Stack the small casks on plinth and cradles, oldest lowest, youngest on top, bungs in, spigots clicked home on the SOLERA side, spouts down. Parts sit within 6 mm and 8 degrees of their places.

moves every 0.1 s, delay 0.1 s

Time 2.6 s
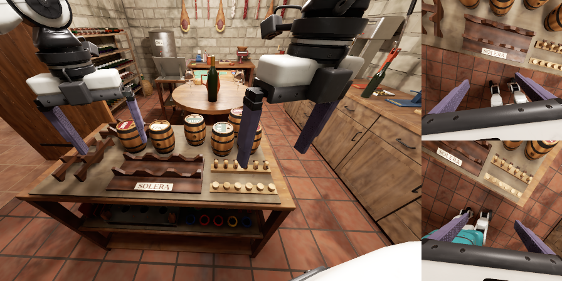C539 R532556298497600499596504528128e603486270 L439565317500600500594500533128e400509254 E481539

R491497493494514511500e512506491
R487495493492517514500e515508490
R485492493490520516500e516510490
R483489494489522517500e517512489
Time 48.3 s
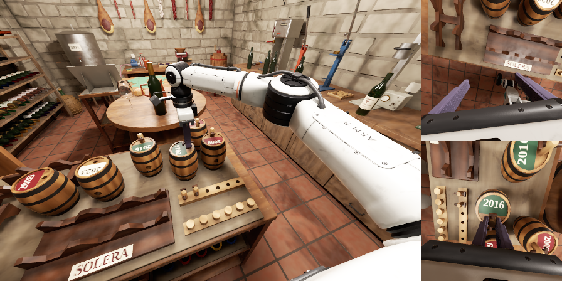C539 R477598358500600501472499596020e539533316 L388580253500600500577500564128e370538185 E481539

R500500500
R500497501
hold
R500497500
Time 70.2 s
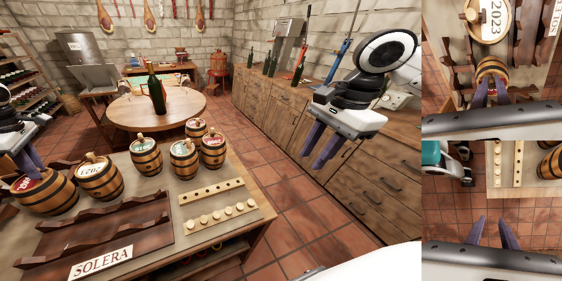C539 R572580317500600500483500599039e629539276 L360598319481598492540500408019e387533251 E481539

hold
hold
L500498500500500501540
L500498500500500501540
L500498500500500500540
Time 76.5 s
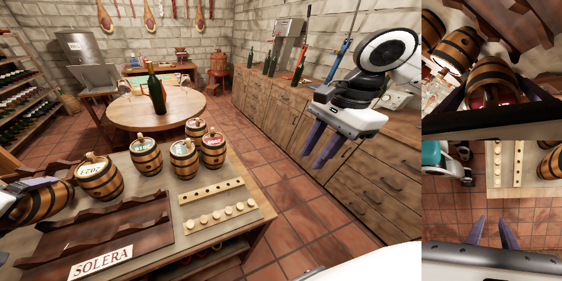C539 R572579317500600500483500599039e629539276 L373604300463562569449548429123e369544188 E481539

L526497487512512521500
L528497490512511522500
L530498492512511522500
L531498495513510524500
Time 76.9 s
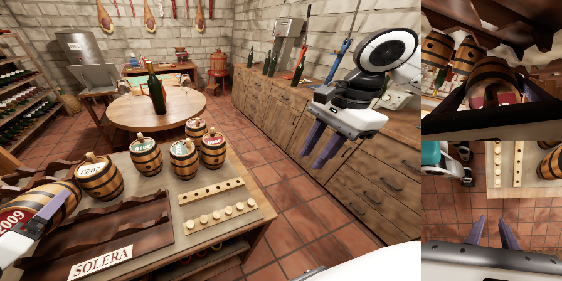C539 R572579317500600500483500599039e629539276 L383604294461539583426540446123e371547182 E481539

L534499498514508526500e496527541
L537501503515507526500
L539503506515505526500e509548550
L538504508513503523500e515548542
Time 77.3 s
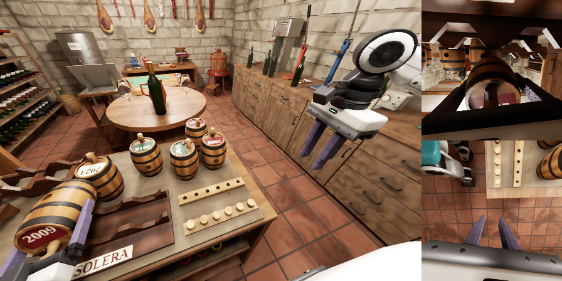C539 R572580317500600500483500599039e629539276 L400605293464502593408515465123e370558198 E481539

L536506508509502515500e517540532
L526504507505501507500e513526519
L512501504e507513506
L503498501500500501500e502503500
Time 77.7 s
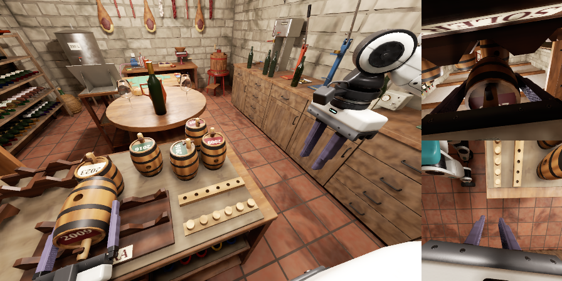C539 R572580317500600500483500599039e629539276 L413608296467485593406501467123e376576212 E481539

L500498500
hold
L500504500
L500513500502500500500
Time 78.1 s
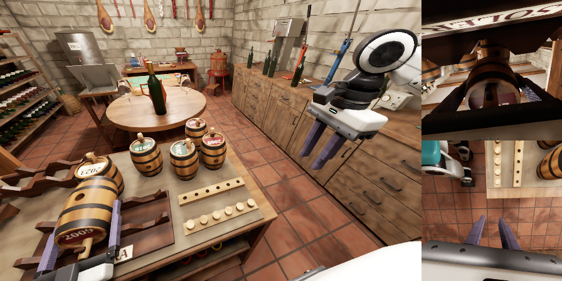C539 R572580317500600500483500599039e629539276 L413608296467485593406500467123e376576212 E481539

L500519500
L500520500501500501500
L500516500
L500513500
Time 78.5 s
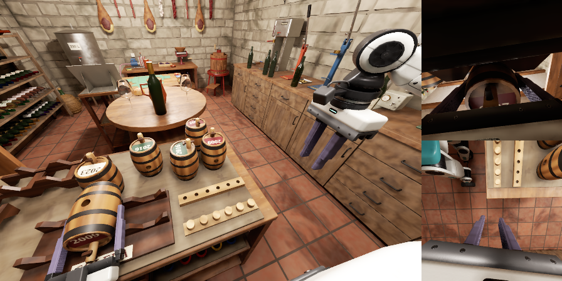C539 R572580317500600500483500599039e629539276 L413616296468483593406500467123e379581214 E481539

L500507500
L500503500
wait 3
L501501499500500500510
hold
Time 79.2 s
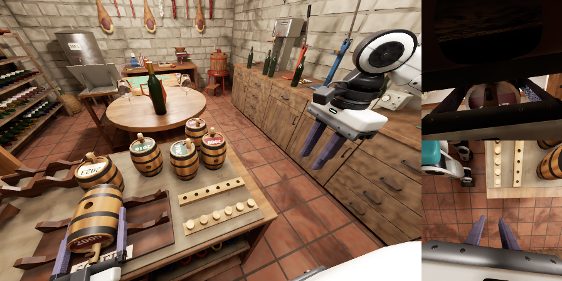C539 R572580317500600500483500599039e629539276 L413619297467483593406500467123e380583215 E481539

hold
hold
hold
hold
L501495495
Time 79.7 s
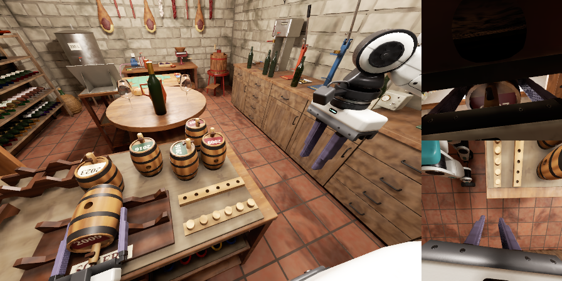C539 R572580317500600500483500599039e629539276 L413619296468483593406500467128e380583215 E481539

L505485485e495496485
L508476476
L510470471e493492476
L510470471e494493474
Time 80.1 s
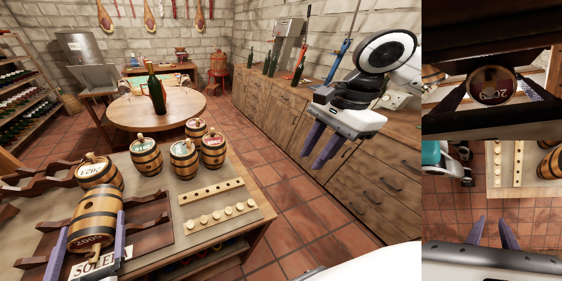C539 R572580317500600500483500599039e629539276 L415614290467484593406500467128e378581209 E481539

L509474474
L506482483
L502492493
hold
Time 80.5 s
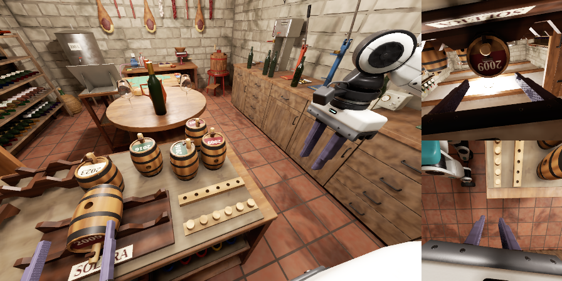C539 R572580317500600500483500599039e629539276 L419603280467484593406500467128e376579201 E481539

L500500500
hold
L497498507499500500460
L490493521498500499460
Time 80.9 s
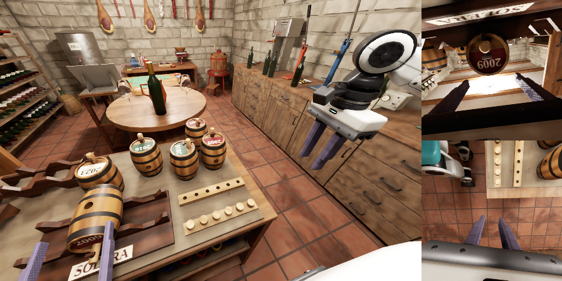C539 R572580317500600500483500599039e629539276 L419602279467483593406500467128e376579201 E481539

L482489536494500498460
L476488547487500496500
L477487550482500494460
L482488548480500493460e490468509
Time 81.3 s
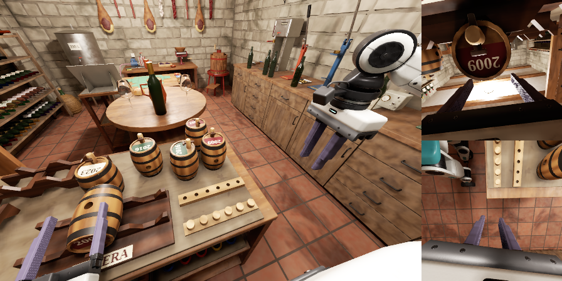C539 R572580317500600500483500599039e629539276 L412598294467494594406499466094e373570201 E481539

L492492543480501492463
L519499533478501492500
L545507520476500492500
L559514505476500492500
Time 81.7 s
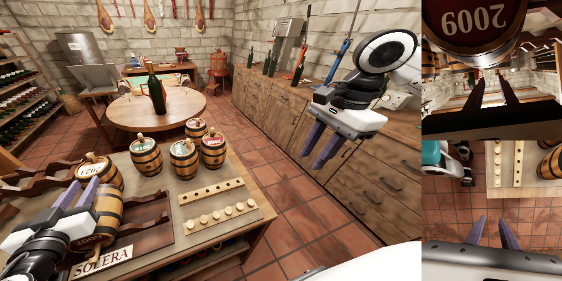C539 R572580317500600500483500599039e629539276 L410595312468525591406500467038e371561210 E481539

L563518495476501492500e528507570
L563519490476501492500e535506567
L562516487476500492500e542506562
L560508478476500491500e544499554
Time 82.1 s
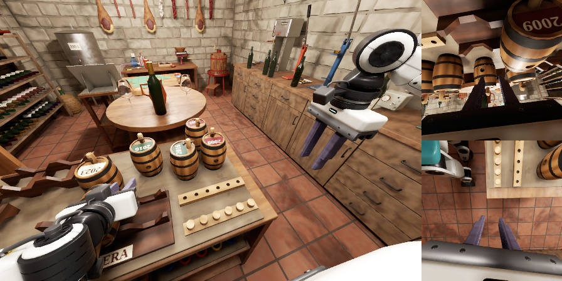C539 R572580317500600500483500599039e629539276 L433601312473555579405500467038e382565240 E481539

L557502470476500491500e540480548
L554509469476500492500e535469541
L552520474476500492500e532469532
L547535484478500492500e528483522
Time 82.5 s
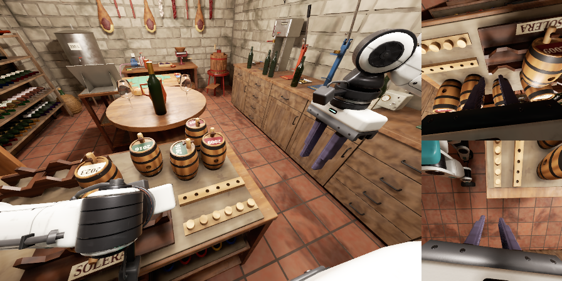C539 R572580317500600500483500599039e629539276 L459604302481582554406500467038e399558262 E481539

L540545493482500493500e526505514
L533542499488500495500
L525532501494500497500
L513518501498500498500
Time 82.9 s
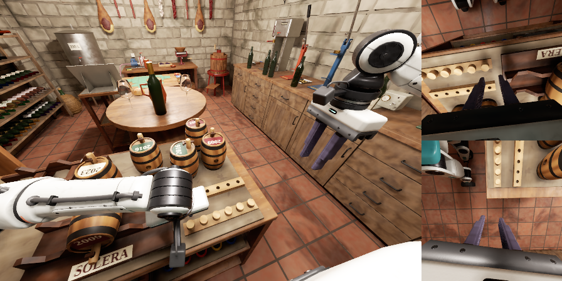C539 R572580317500600500483500599039e629539276 L480621297490596526406499467038e412558270 E481539

L503507500
hold
hold
hold
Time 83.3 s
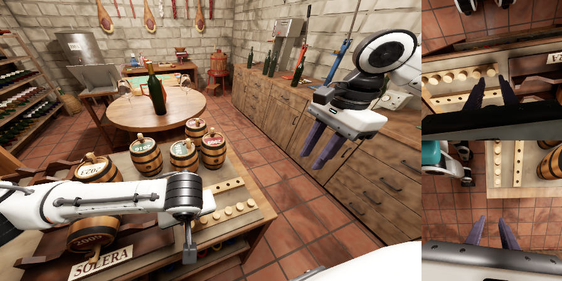C539 R572580317500600500483500599039e629539276 L483626297491597524406499467038e415561271 E481539

L500501500
L500508500
L500515500
L500518500
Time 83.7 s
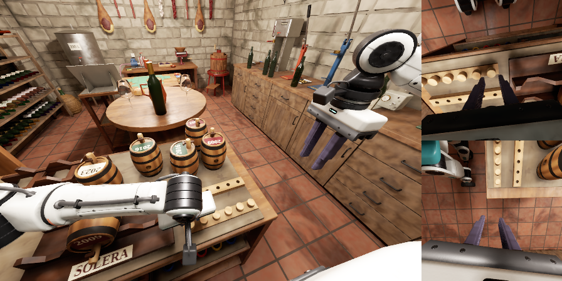C539 R572580317500600500483500599039e629539276 L483627297491597524406500467038e414561270 E481539

L500518500
L500515500
L500511500
L500506499
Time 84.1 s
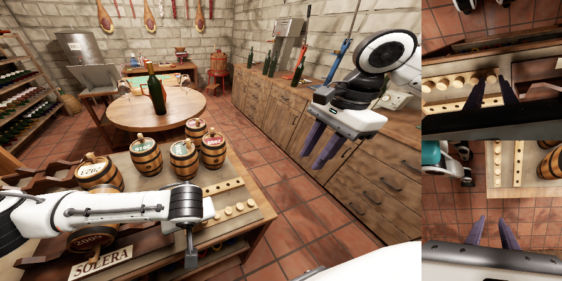C539 R572580317500600500483500599039e629539276 L483635297491597524406500467038e415565269 E481539

hold
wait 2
L500500501500500500462
hold
L500500500
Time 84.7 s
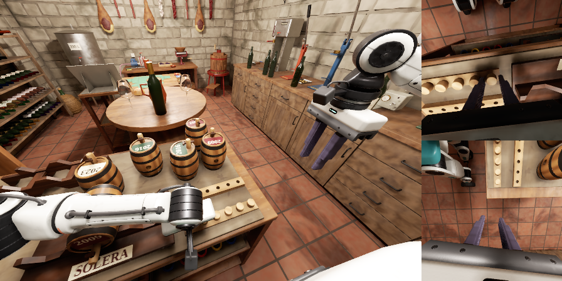C539 R572580317500600500483500599039e629539276 L483636297491597524406500467038e415566269 E481539

hold
hold
hold
L500496500
L500489500
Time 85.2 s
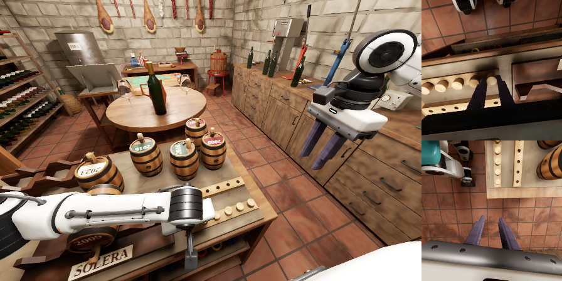C539 R572580317500600500483500599039e629539276 L483636297491597524406500467027e415566269 E481539

L497478500
L491468499
L479462499
L466459498
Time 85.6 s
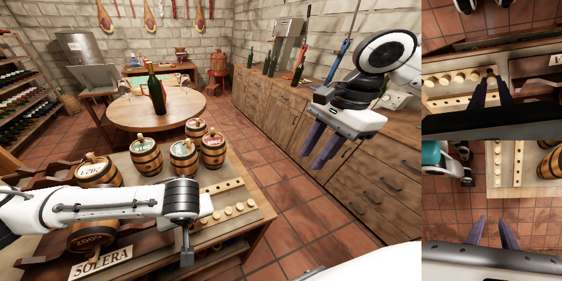C539 R572580317500600500483500599039e629539276 L481627297492597525406500467027e412561269 E481539

L457458497
L455458497
L454460497
L451464498
